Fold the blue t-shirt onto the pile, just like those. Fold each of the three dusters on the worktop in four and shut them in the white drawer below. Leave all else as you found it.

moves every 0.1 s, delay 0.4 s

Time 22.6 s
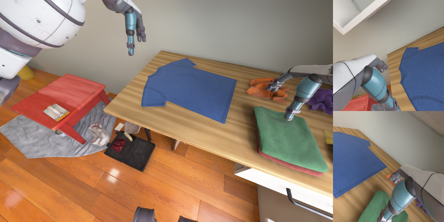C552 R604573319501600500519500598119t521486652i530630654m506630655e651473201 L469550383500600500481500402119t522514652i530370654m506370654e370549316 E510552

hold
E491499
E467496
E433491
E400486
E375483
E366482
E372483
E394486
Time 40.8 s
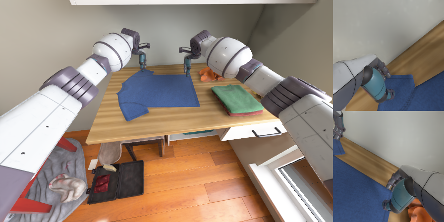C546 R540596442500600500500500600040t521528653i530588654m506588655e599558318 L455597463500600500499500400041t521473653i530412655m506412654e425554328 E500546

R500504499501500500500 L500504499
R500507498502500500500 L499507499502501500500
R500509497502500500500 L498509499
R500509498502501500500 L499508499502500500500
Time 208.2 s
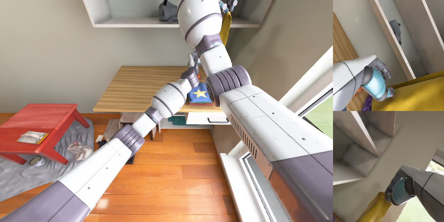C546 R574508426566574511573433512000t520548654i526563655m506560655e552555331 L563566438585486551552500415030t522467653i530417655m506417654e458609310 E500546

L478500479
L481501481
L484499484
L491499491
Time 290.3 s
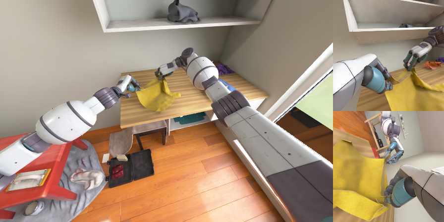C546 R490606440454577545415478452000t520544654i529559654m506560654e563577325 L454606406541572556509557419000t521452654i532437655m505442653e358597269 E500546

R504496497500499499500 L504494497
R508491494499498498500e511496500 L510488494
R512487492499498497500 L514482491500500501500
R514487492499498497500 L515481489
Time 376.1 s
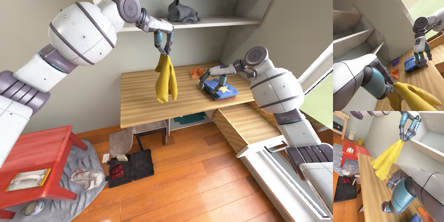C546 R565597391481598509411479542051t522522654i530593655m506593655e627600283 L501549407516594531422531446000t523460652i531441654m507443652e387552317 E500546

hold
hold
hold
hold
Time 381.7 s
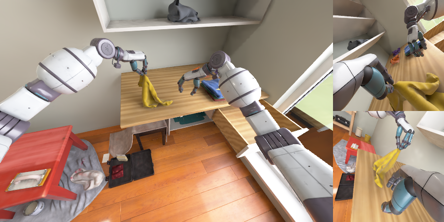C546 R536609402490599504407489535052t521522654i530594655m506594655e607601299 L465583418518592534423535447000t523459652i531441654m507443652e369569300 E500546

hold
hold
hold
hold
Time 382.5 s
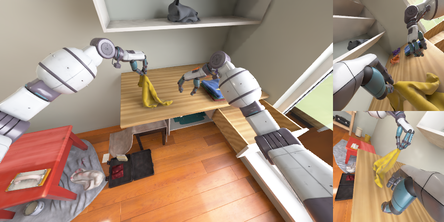C546 R536609402490599504407489535052t521522654i530594655m506594655e607601299 L465583418518592534423535447000t523459652i531441654m507443652e369569300 E500546

R481501502499510500500t500509498i500495499m500497499
R480501502499512500500t500502500i500499500m500498500
R479502502499513500500t500503500i500499500m500499500
R479502503499514500500t501509499i500494500m500497500
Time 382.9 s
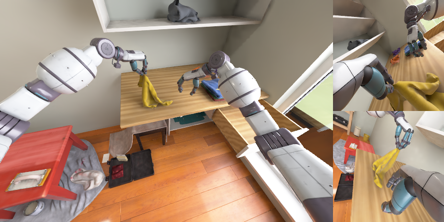C546 R534609402490599504408490539050t522523654i530593655m506593655e607601299 L465583418518592534423535447000t523459652i531441654m507443652e369569300 E500546

R478503503499515500500t500501500i500499500m500499500
R478504502499516500500t500496500
R478506502499517500500
R479506502499517500500
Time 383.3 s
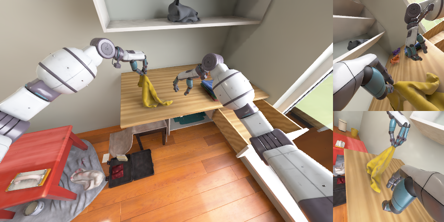C546 R526610403491600504416491554043t522528653i530591654m506591654e604603299 L465583418518592534423535447000t523459652i531441654m507443652e369569300 E500546

R480507502499517501500t500499500
R482508502499518500500
R484508502499518500500
R486508501499518500500
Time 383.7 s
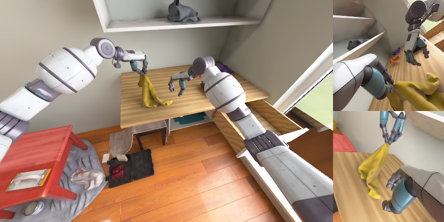C546 R517612404492600503432492572043t522526653i530590654m506590654e599606300 L465583418518592534423535447000t523460652i531441654m507443652e369569300 E500546

R489509501499518500500
R491510501499518500500
R494510500499517499500
R496511500499515499500
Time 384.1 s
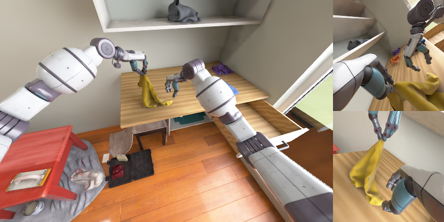C546 R510615405492600503452493588044t522526653i530590654m506590654e592610300 L465583418518592534423535447000t523460652i531441654m507443652e369569300 E500546

R499511500499509499500
R499512500e500503497
R500513500
R501515500500500500500
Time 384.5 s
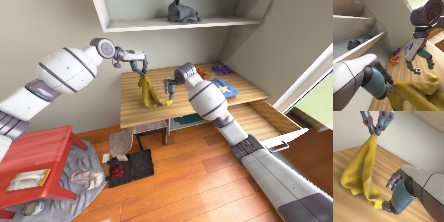C546 R507619406492600503476495597044t522526653i530590654m506590654e586614299 L465583418518592534423535447000t523460652i531441654m507443652e369569300 E500546

R500515499
R500515499
R500513500
R500511500
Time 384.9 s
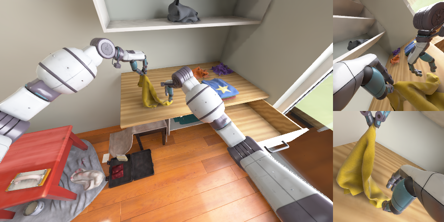C546 R507624406493600503481496598044t522526653i530590654m506590654e585616298 L465583418518592534423535447000t523460652i531441654m507443652e369569300 E500546

R500506500
R500503500
hold
hold
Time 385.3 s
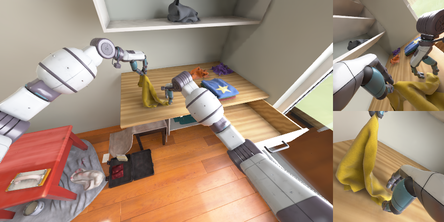C546 R507630406493600503481496598044t522526653i530590654m506590654e585618296 L465583418518592534423535447000t523460652i531441654m507443652e369569300 E500546

R499500500
R496500499
R493501498
R494503499
R497505500
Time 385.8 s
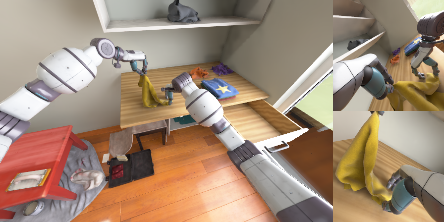C546 R507631406493600503481496598044t522526653i530590654m506590654e585619295 L465583418518592534423535447000t523460652i531441654m507443652e369569300 E500546

R500505500
hold
hold
Rt500499501
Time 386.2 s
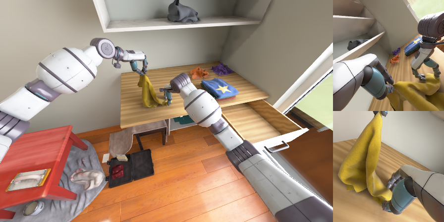C546 R505632406493600503481496598044t521526653i530590654m506590654e583619296 L465583418518592534423535447000t523459652i531441654m507443652e369569300 E500546

hold
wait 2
R501504500t500503500i500498500m500497500
Rt500505500i500496500m500495500
hold
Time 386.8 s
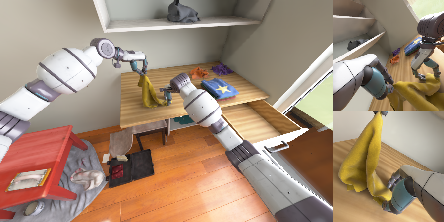C546 R504632406493600503481496598043t521526653i530590654m506590654e583619296 L465583418518592534423535447000t523459652i531441654m507443652e369570300 E500546

R500503501t500505500i500496500m500495500
Rt500506499i500496500m500495500
Ri500496500m500495500
R501503500t500506500i500496500m500495500
R501503500t500504500i500496500m500495500
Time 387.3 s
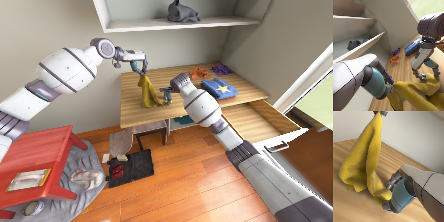C546 R504632405493600502481496598037t521528654i530586654m506585654e583619296 L465583418518592534423535447000t523459652i531441654m507443652e369570300 E500546

Rt500504500i500496500m500495500
Rt500506500i500496500m500495500
Ri500496500m500495500
Rt500507500i500496500m500495500
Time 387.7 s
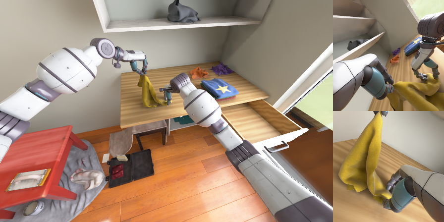C546 R504632405493600503481496598027t522532653i530581654m506579654e583619296 L465583418518592534423535447000t523459652i531441654m507443652e369569300 E500546

Rt500507499i500496500m500495500
Rt500508499i500496500m500495500
Rt499507499i500495500m500495500
Ri500495500m500495500
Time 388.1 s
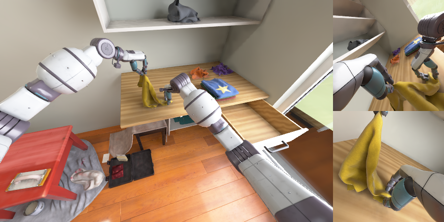C546 R504632405493600503481496598018t522535654i530576654m506572654e583619296 L465583418518592534423535447000t523459652i531441654m507443652e369569300 E500546

Rt499505500i500495500m500495500
Rt500504500i500495500m500495500
Rt500505500i500495500
R501504500t500506500i500494500
